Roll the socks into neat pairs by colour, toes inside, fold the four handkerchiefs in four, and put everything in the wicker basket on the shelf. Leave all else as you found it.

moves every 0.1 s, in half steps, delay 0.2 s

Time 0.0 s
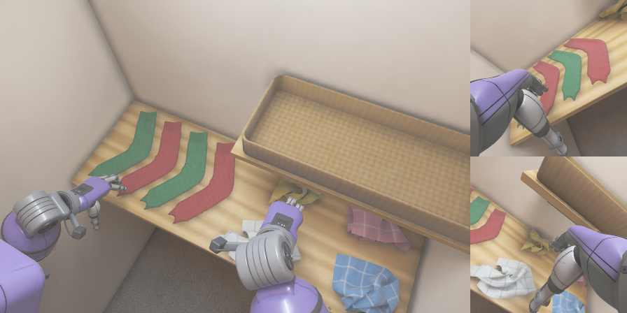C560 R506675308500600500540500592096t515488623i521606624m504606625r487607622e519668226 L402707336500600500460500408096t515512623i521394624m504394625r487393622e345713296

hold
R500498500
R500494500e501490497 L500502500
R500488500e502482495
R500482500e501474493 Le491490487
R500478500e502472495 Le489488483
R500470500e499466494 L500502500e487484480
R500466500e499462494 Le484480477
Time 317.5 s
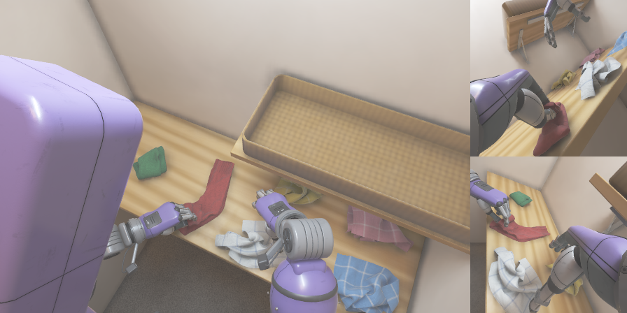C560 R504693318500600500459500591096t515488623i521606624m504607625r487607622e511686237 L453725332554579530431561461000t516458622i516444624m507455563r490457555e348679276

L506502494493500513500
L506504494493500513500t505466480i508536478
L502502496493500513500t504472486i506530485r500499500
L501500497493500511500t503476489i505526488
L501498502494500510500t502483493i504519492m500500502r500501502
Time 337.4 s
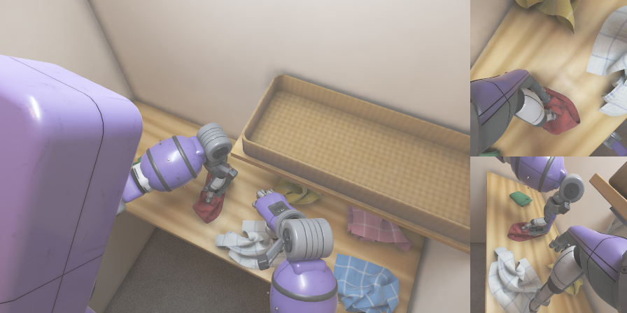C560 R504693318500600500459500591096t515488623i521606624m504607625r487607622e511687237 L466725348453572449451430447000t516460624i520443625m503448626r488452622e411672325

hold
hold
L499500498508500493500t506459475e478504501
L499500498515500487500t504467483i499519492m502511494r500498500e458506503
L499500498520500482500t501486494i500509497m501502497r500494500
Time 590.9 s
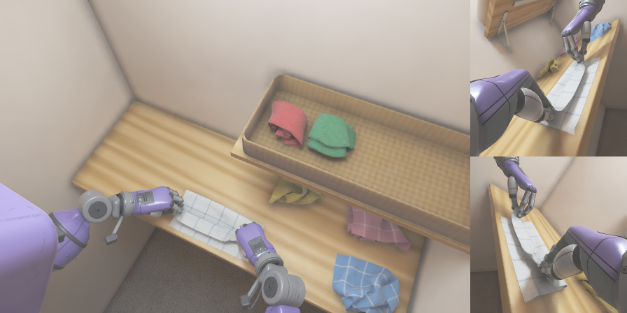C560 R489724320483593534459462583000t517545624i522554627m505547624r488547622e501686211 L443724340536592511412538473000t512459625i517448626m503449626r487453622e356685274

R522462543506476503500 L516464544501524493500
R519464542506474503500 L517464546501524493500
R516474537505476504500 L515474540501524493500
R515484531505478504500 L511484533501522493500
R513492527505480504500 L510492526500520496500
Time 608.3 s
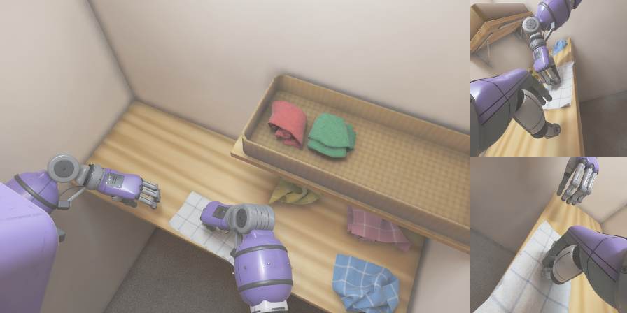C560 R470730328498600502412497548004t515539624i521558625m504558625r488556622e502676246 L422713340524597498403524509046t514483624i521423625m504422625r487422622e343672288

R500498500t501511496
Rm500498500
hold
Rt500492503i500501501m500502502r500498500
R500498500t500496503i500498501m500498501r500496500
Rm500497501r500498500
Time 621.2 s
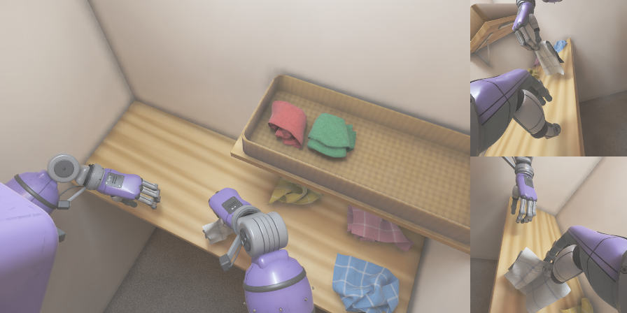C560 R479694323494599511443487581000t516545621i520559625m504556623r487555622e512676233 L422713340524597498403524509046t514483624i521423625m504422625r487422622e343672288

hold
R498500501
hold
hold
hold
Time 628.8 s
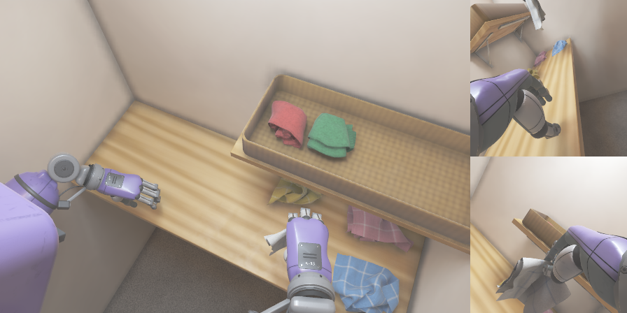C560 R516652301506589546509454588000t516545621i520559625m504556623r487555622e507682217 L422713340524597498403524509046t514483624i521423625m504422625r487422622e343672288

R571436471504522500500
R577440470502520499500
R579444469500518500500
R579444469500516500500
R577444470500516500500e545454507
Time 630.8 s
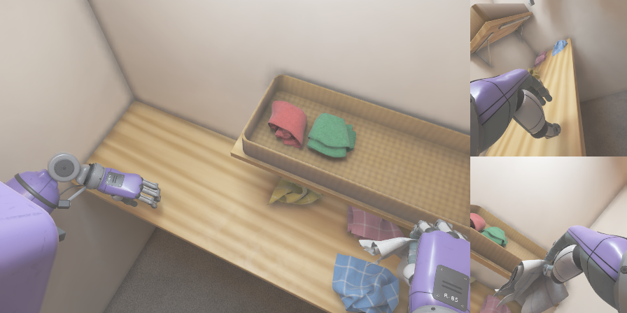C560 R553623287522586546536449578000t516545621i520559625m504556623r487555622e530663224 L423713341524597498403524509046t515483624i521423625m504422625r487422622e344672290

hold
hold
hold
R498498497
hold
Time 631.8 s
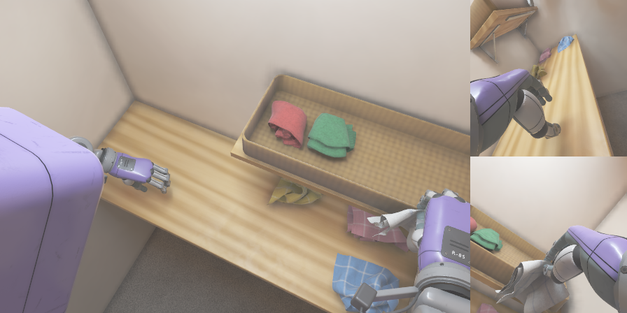C560 R558623298522586545536450578000t516545621i520559625m504556623r487555622e535663233 L427713351524597498403524509046t515483624i521423625m504422625r487422622e349672299

hold
hold
hold
hold
hold
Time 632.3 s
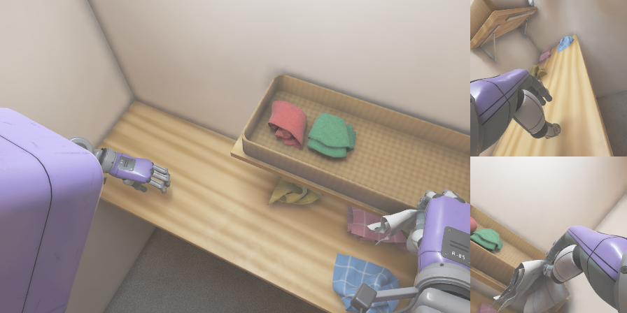C560 R558623298522586545536450578000t516545621i520559625m504556623r487555622e535663233 L427713351524597498403524509046t515483624i521423625m504422625r487422622e349672299

hold
hold
hold
hold
hold
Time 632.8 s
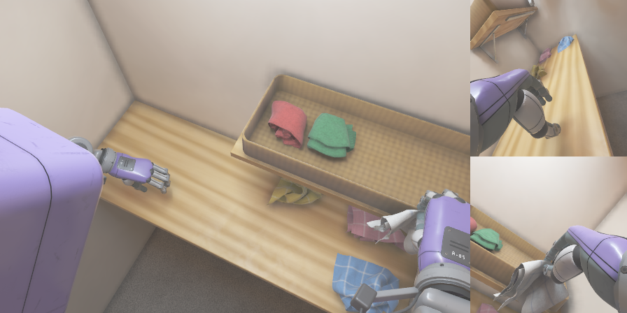C560 R558623298522586545536450578000t516545621i520559625m504556623r487555622e535663233 L427713351524597498403524509046t515483624i521423625m504422625r487422622e349672299

hold
hold
hold
hold
hold
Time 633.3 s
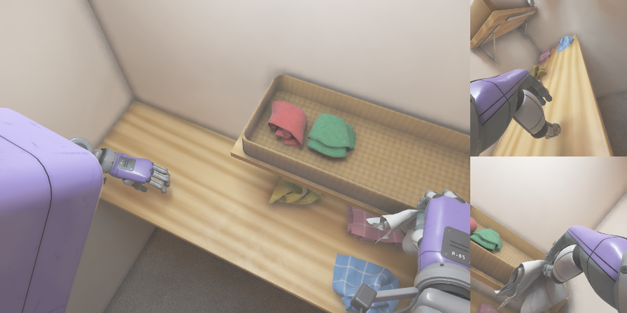C560 R558623298522586545536450578000t516545621i520559625m504556623r487555622e535663233 L427713351524597498403524509046t515483624i521423625m504422625r487422622e349672299

hold
hold
hold
hold
hold
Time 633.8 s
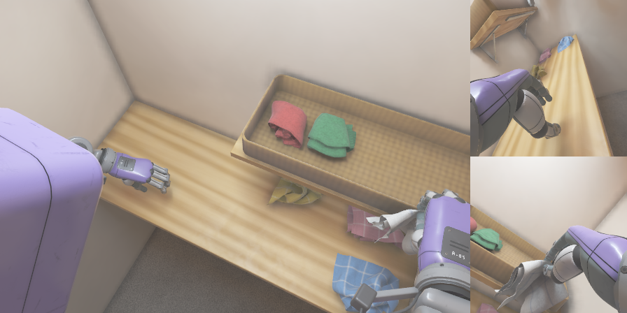C560 R558623298522586545536450578000t516545621i520559625m504556623r487555622e535663233 L427713351524597498403524509046t515483624i521423625m504422625r487422622e349672299

hold
hold
hold
hold
R522500502495500503500
R542500502490502506500
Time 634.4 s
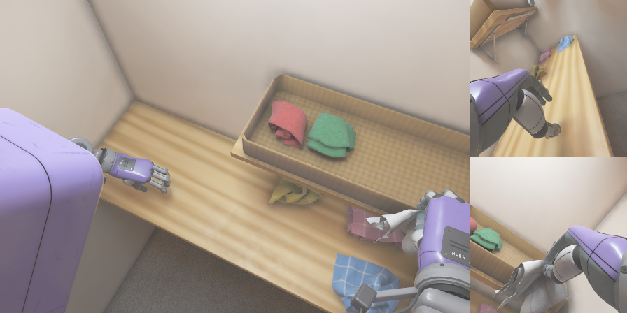C560 R558623298522586545536450578000t516545621i520559625m504556623r487555622e535663233 L427713351524597498403524509046t515483624i521423625m504422625r487422622e349672299

R557500503487502505500
R554504506487502505500
R548508519485502506500
R542512534486502508500
R541514544486500508500
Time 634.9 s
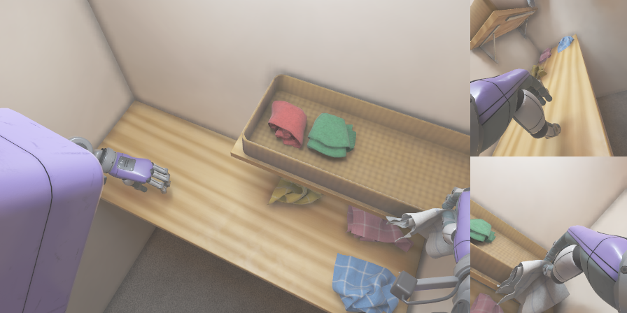C560 R570624299517592535540461583000t516545621i520559625m504556623r487555622e540656233 L428713351524597498403524509046t515483624i521423625m504422625r487422622e349672299

R538516547485500506500
R532524549485500506500
R524532546485500506500
R519534547485500506500
R519534547487500505500
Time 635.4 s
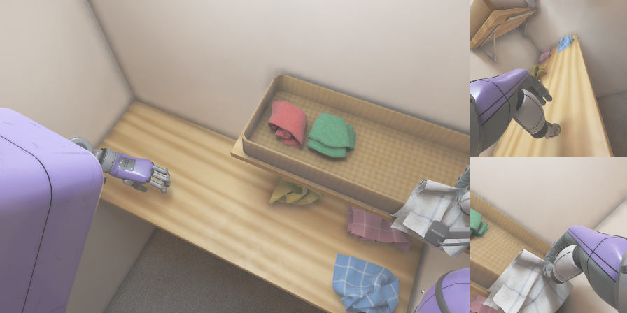C560 R578630311511597522542476587000t516545621i520559625m504556623r487555622e543648240 L427713351524597498403524509046t515483624i521423625m504422625r487422622e349672299

R517536543488500507500
R516538537490500506500
R514538533490500503500
R513538532490500503500
R507524521
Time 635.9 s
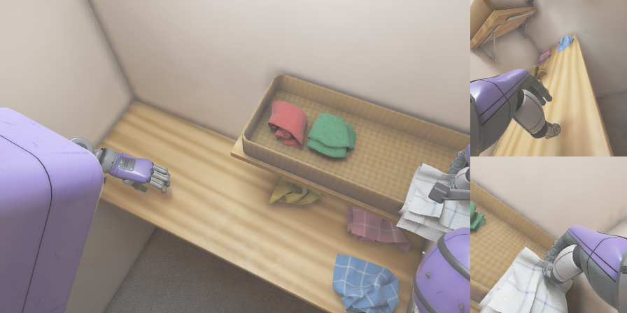C560 R583639320505599511543488590000t516546621i520559625m504556623r487555622e542644247 L427713351524597498403524509046t515483624i521423625m504422625r487422622e349672299

R502508508498502501500
hold
R501498497500500500500
hold
R500500500
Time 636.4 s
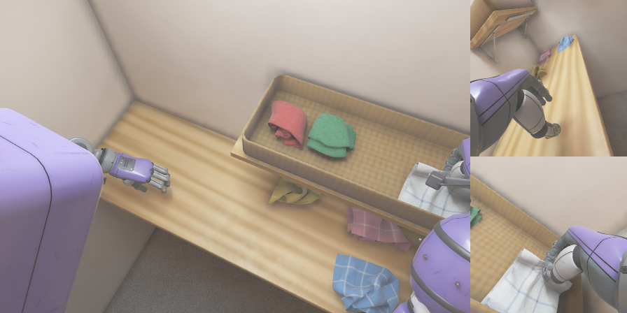C560 R583642323504600508544491590000t516546621i520559625m504556623r487555622e542644249 L427713351524597498403524509046t515483624i521423625m504422625r487422622e349672299

hold
R501502502
R506508510497500502500
R510516522493500504500
R511522528491500505500
R512522530490500503500
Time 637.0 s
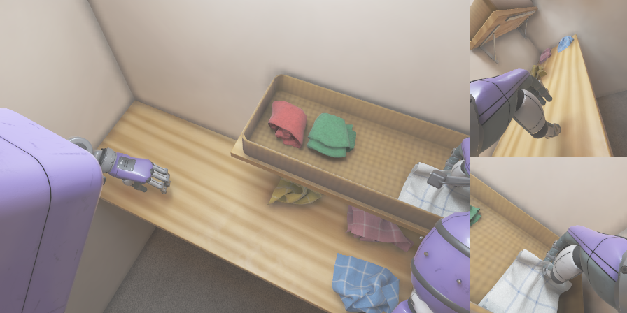C560 R584643324503600506543493590000t516546621i520559625m504556623r487555622e542643250 L427713351524597498403524509046t515483624i521423625m504422625r487422622e349672299

R510518526490500503500
R508516523492500502500
R507516521493500504500
R509516520493500504500
R507508512495500503500
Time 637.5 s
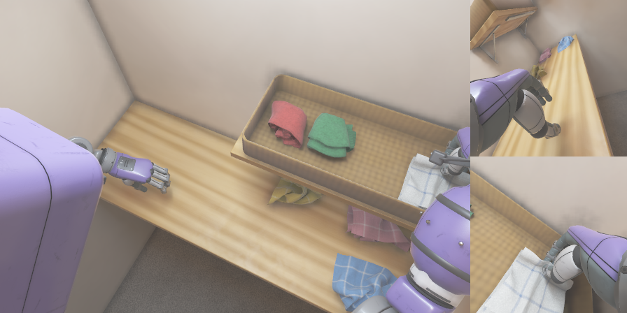C560 R587649331499600498543502590000t516546621i520559625m504556623r487555622e540637258 L427713351524597498403524509046t515483624i521423625m504422625r487422622e349672299

hold
R500500500
hold
hold
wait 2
Rt500503499i500494498m501500500r500501500
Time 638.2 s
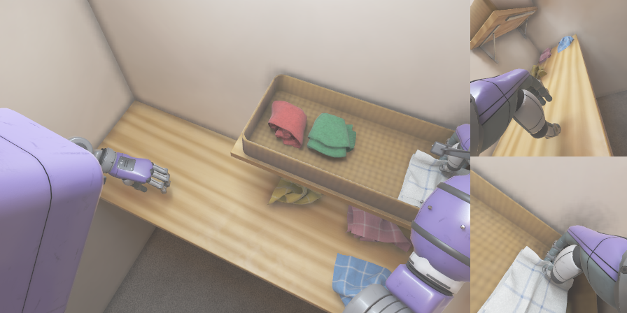C560 R588650332498600495543505590000t516546621i520559625m504556623r487555622e540634261 L427713351524597498403524509046t515483624i521423625m504422625r487422622e349672299

R501500497t499493502i500499500m500504501r500505500
Rt499487503i501503501m500506502r500508500
R499498498t499486503
hold
Ri500502500m500502500r500502500
Rt500497500i500503500m500503500r500502500
R500498500502500499500i500502500m500502500
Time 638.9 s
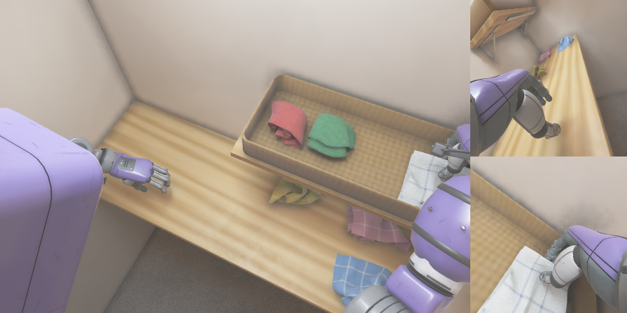C560 R587650332498600495543505590016t515531624i521562626m504562625r487563622e540634260 L427713351524597498403524509046t515483624i521423625m504422625r487422622e349672299

R499496498t500497500i500504500m500504500r500504500
Ri500502500m500502500r500503500
R499498498502500499500t500496500i500504500m500504500r500504500
R499494498t500498500i500502500m500502500r500502500
R498482497505500497500t500497500i500503500m500503500r500503500
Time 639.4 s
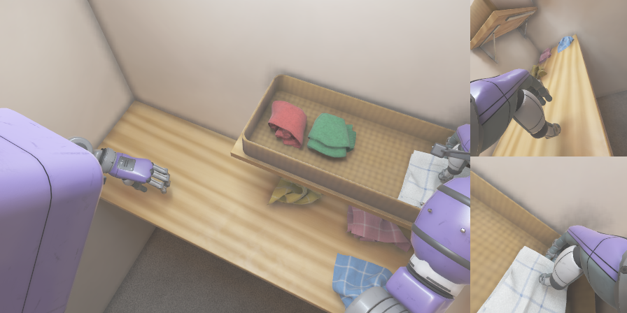C560 R587649332498600496543504590022t515528624i521566625m504566625r487567622e540635260 L427713351524597498403524509046t515483624i521423625m504422625r487422622e349672299

R496470497507500496500
R495464498509500495500t500497500i500502500m500502500r500502500
R492460498510500497500i500502500m500502500
R484456493511500496500r500501500
R476450486515500494500t501499500r500501500
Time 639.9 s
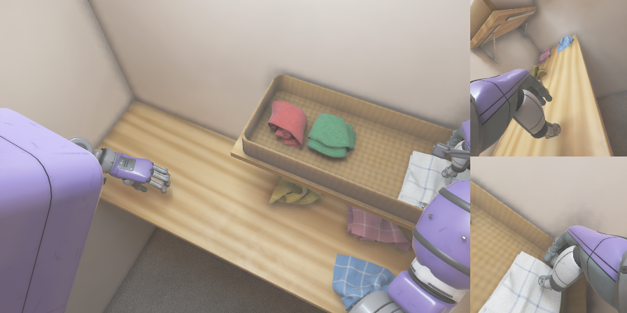C560 R587643332502600502543498590030t514524624i521569625m504569625r487570622e540635259 L427713351524597498403524509046t515483624i521423625m504422625r487422622e349672299

R472446483517500490500m500501500
R472448483516500491500
R481468490510500497500t500499500
R494488497504500500500
hold
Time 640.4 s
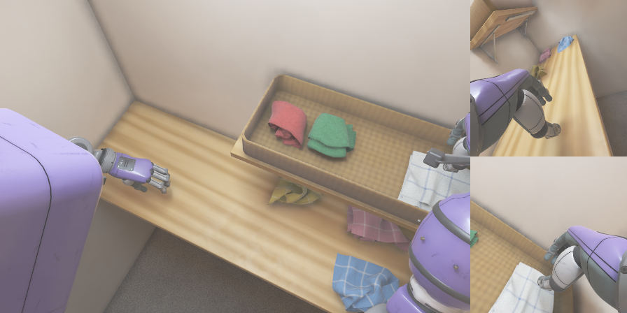C560 R580630329508598515543483589032t515523624i521571625m504571625r487571622e541639254 L427713351524597498403524509046t515483624i521423625m504422625r487422622e349672299

hold
R471496482510488497500i500501500r500501500 L512500498501498497500t500501500i500499500
R443490463519474494500t500499500m500501500 L528502496499496494500t500502500m500499500r500499500
R428488449526468492500 L536504494500494491500
R429486448524468493500i500501500m500501500r500501500e485558458 L534502495501494493500i500499500r500498500
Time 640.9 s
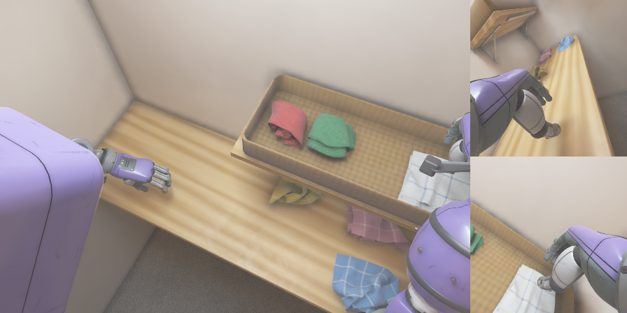C560 R575629326509597523535475590034t515523624i521571626m504571625r487572622e541644250 L430713351526597498404526507047t514484624i521422625m504422625r487422622e350673299

R429488451524468493500t500499500e482554464 L532502496501494493500i500499500
R425490453524466493500t500498500i500502500m500501500r500502500e480552468 L534502495500494491500t501501500i500498500m500499500
R427502456517468497500e478548473 L533504493500494491500i500499500
R424512458510468501500t500498500i500502500m500502500r500502500 L534504495501494493500t500502500i500499500m500499500
R423518461506468503500 L535502497501494493500t500501500
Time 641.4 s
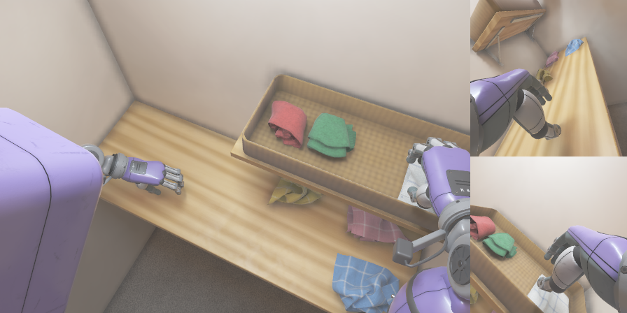C560 R559626315506590543510456589037t515521624i521573626m504573625r487573622e538656242 L438714349532595499405532503049t515485624i521421625m504421625r487420622e353676297

R424522463505470502500t500498500i500502500m500502500r500501500 L534504495501494493500t500501500i500499500m500499500r500499500
R423520461505468502500 L543506494500494491500
R427526463505470502500t500498500m500502500r500502500e480532461 L550508495500496491500t500501500i500499500m500499500
R442554478505476502500e465546451 L555508496501496490500
R455584489505482502500t500498500i500501500m500502500r500502500e440564454 L557508495501496490500i500499500m500499500r500499500
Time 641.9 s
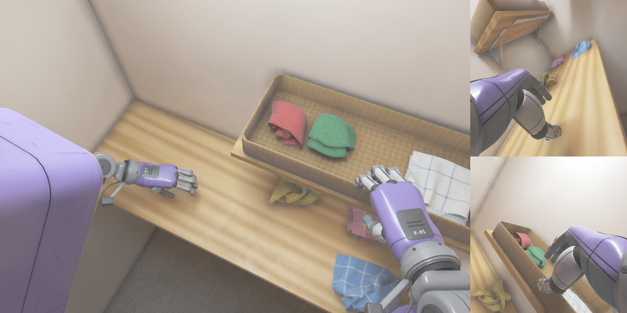C560 R539630305493587549487451586041t515519624i521575626m504575625r487575622e532666236 L448715348539592501408539498052t515487624i521420625m504420625r487419622e359680295

R464600497505486504500 L554510495501496490500
R465602499506488503500t500498500i500502500r500502500 L554508497501496490500t500501500i500499500
R465604499506490503500m500501500 L555510496501496490500
R466602496505490502500t500498500i500502500m500502500e415546463 L557510495501496490500t500501500i500499500m500499500r500499500
R475596500500492500500e429532471 L554510495501496490500
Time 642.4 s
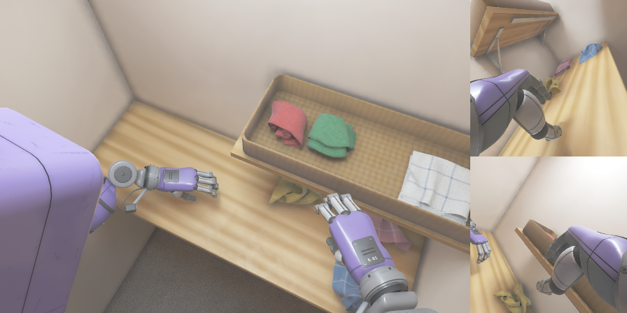C560 R527652303485584552476446580045t515517624i521577626m504577625r487578622e517680225 L463717347546589503412547495054t515487624i521419625m504419625r487418622e369684294

R481592506495496498500t500498500i500502500r500502500e443522477 L554510495501496490500t500501500i500499500
R483590507492500498500e451516477 L557510495501494490500
R485590506t500498500i499502500m500501500e453516478 L557510495501494490500t500501500m500499500r501499500
R485588506495500498500e457512481 L555508496501496490500
R486582508494500497500e471506477 L551510497500496491500e537502500
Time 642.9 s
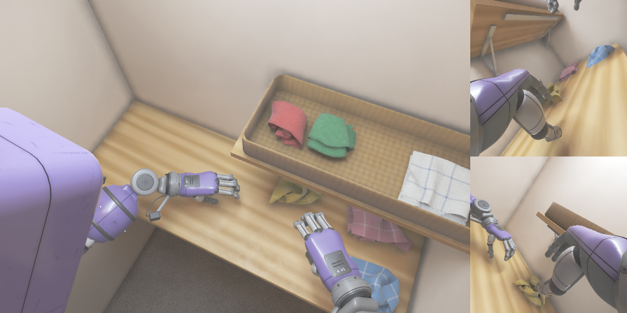C560 R521679304483585550472447580050t514514624i521579626m504579625r487580622e496689216 L479720346555584506417555492056t515489624i521418625m504418625r487417622e382687291

R491552505e486500480 L533504497e522498502
R498522501 L512504498e505500502
R500502500 L500500500502500499500
hold
hold
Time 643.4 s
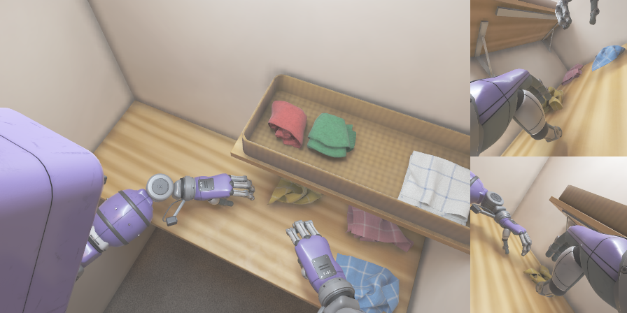C560 R519691305484587548472450582052t514513624i521580626m504580625r487580622e492690213 L486721345558581507419558491056t515489624i521418625m504417625r488417622e387688292

hold
hold
L520504503500500496500t500497500i500501500m500501500r500502500e513494511
L540508505501500493500t501492500i500504500m500502500r500504500e529490518
L551510508501500493500t500496500m500504500e544490517
L549512509501500493500t500494500i500504500m500503500r500505500e552494510
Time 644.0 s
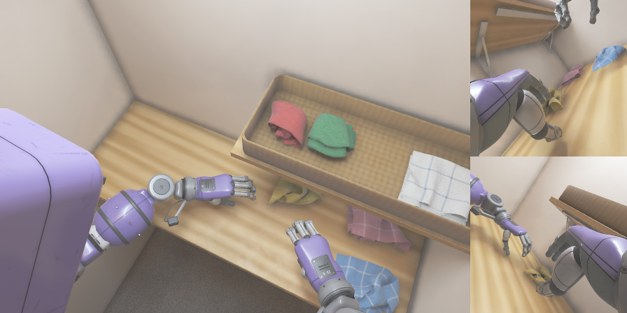C560 R519690305485587548472450582052t514513624i521580626m504580625r487580622e493690213 L489721346560580507421560491055t515488624i521418625m504418625r488418622e388687292

L550510511502500492500t500499500r500502500
L549510509502500492500i500501500r500503500
L542506506t500494499i500504499m500503499
L532506500501500497500t500499500i500502500m500503500r499502500
L528504500t500499500m500501500r499502500
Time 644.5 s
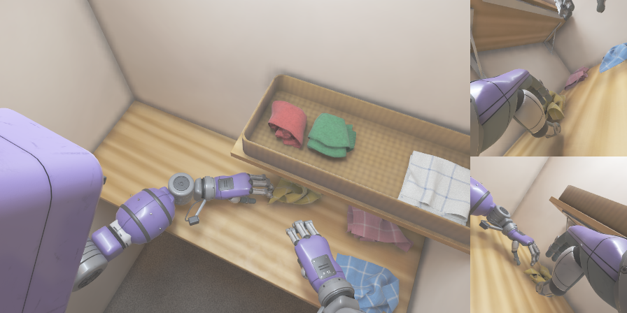C560 R519690305484587548472450582052t514513624i521580626m504580625r487580622e493690213 L502724348565576507425566492044t515482624i521423625m504421625r488423622e403684296

L525506500499498498500t500494499i500504500m500502500r500502500
L528502500t500501500i500499500m501500500
L526502501t500495500i500503500m500502500r500502500
L527500503t500503501i500501500m500502500e522484515
L523502503t500498500m500501500e517484518
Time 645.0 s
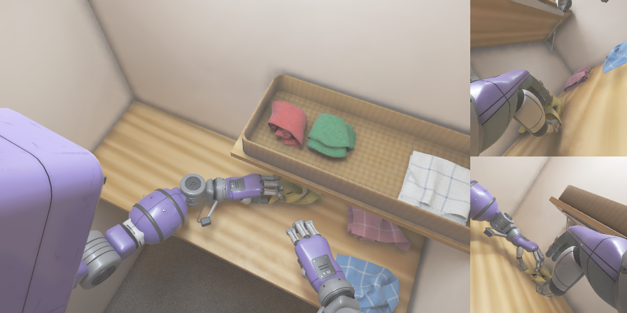C560 R519690305484587548472450582052t514513624i521580626m504580625r487580622e493690213 L510725348566575508426567491038t515478624i521425625m504424625r488426622e411682296

L515500503t500502500m500502500
hold
Lt500502500
hold
hold
hold
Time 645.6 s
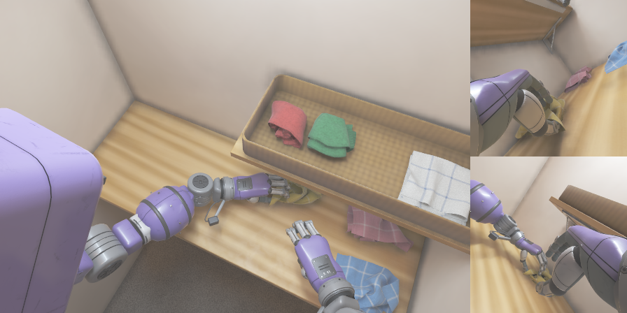C560 R519690305484587548472450582052t514513624i521580626m504580625r487580622e492690213 L513725349566575508426566491037t515479624i521427625m504427625r487427622e413679299

L499502498r500504500
L496504497499500503500t500495500i500502500m500501500r500505500
L496504497500500504500t500499500i500501500m500502500r500503500
L497504499500500504500t500496500i500504500m500505500r500505500
L497504499500500504500t500497500i500504500
L495504498498502505500i500504500m500505500r500506500e487500510
L495504498498502505500t500497500i500504500m500505500e487500510
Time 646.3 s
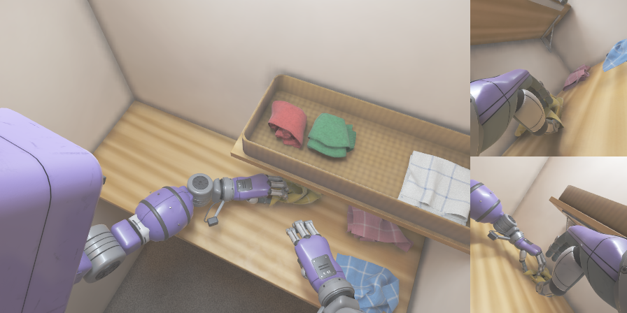C560 R519690305484587548472450582052t514513624i521580626m504580625r487580622e492690213 L512726348564576508424564491031t515476624i521430625m504430625r487432622e412680299

L496504500500500504500t500494500i500504500m500505500r500505500e490500506
L497502499500500504500t500497500i500504500m500505500
L496504497t500495500i500504500m500505500r500505500
L496504497499500503500i500504500m500505500
L496504497500500504500t500496500i500504500m500505500r500505500
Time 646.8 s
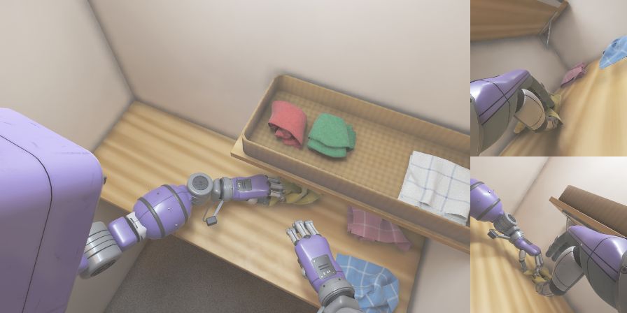C560 R519690305484587548472450582052t514513624i521580626m504580625r487580622e493690213 L511727348561579507421561491019t515470624i521436625m504437625r487439622e410680300

L496504500500500504500t500496500i500504500m500505500r500506500
L496502500499500503500i500504500m500505500r500506500
L497502499t499496500i500505500m500505500r500506499
Lt499496500i500505500m500505500r500506499
L500500500t500496500i500505500m500505500r500505500
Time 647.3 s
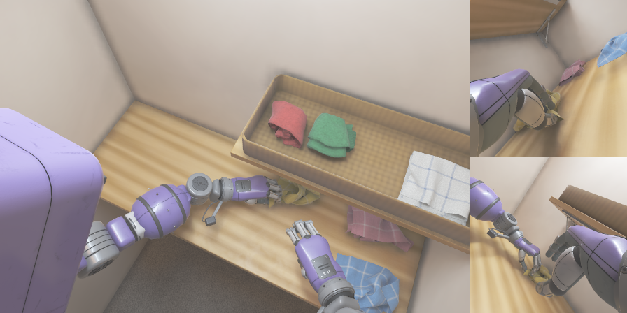C560 R519690305484587548472450582052t514513624i521580626m504580625r487580622e493690213 L510728348559581507420559491007t516465624i521442625m504444625r487447622e409680301

L500496500t500496500i500505500m500506500
L493488499t500495500i500505500m500506500
L486482499t500495500i500506499
L482476501t500493500i500506498m500503499
L482476501t500492499
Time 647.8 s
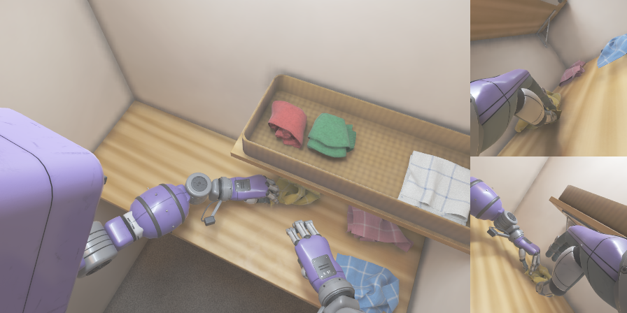C560 R519690305484587548472450582052t514513624i521580626m504580625r487580622e493690213 L508726348558581507420559491000t515462625i521448626m504451627r487453622e406681301

L489484501t500491497i499505498m501504498
Lt501485494i498509497m501506497
Lt502479491i498513495m501508496
hold
hold
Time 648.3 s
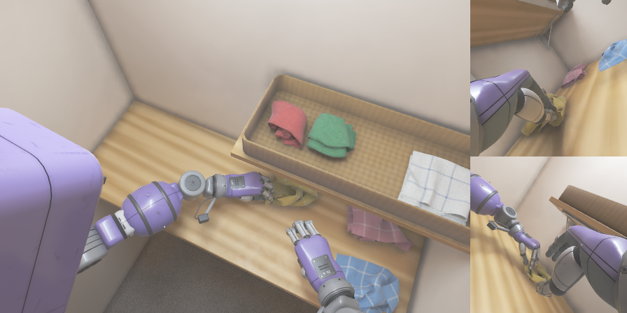C560 R519690305484587548472450582052t514513624i521580626m504580625r487580622e493690213 L506723348558581507420559491000t515461626i521450626m504452626r487453622e401681302

hold
L479484503501496502500
L456470504501494502500
L443462505498494501500
L446462505498494501500
L447462504499494503500
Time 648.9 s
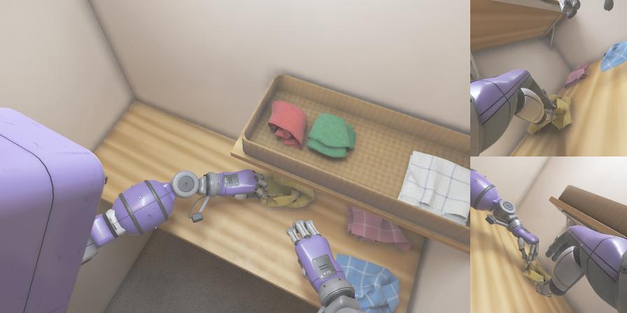C560 R519690305484586548472450582052t514513624i521580626m504580625r487580622e493690213 L500719348557581509419558489000t515461625i522450626m504452626r487453622e395682302

L446458505501494502500
L442446507498492501500
L440434508498488501500
L440428508499488503500
L440428508499488503500
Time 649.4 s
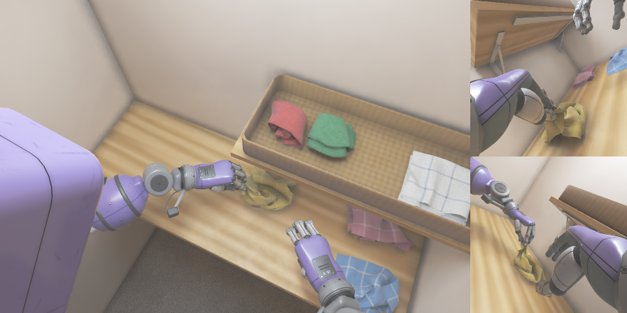C560 R519690305484586548472450582052t514513624i521580626m504580625r487580622e493690213 L486707350556582512420557483000t515461625i522450626m504452626r487453622e379681303

L439426509497486504500
L440428508497486504500
L449430508499488503500
L457432506498490505500
L464436506498492505500
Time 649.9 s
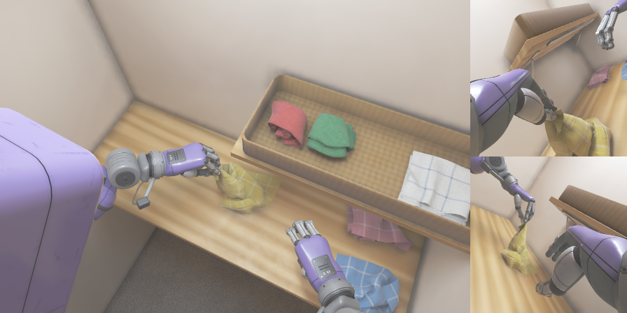C560 R519690305484586548472450582052t514513624i521580626m504580625r487580622e493690213 L470688352551584517420554473000t515461625i522450626m504452626r487453622e366679301

L465434508497490504500
L465436508497490504500
L467432507497490504500e495484519
L475426505498492505500e502480529
L484420504498494505500e511474540
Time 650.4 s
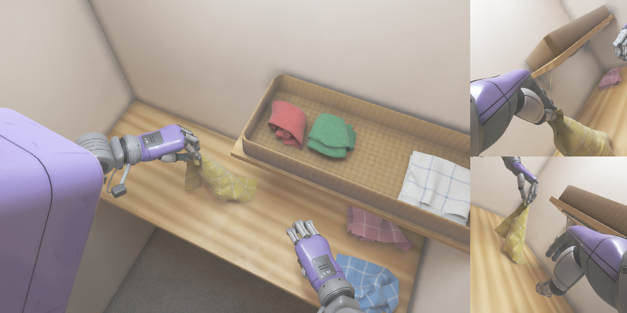C560 R519690305484587548472450582052t514513624i521580626m504580625r487580622e493690213 L460670354546586521421550464000t515460625i522450626m504452626r487453622e361675305

L490418506498496505500
L491424505497496504500
L495450503
L497478502
hold
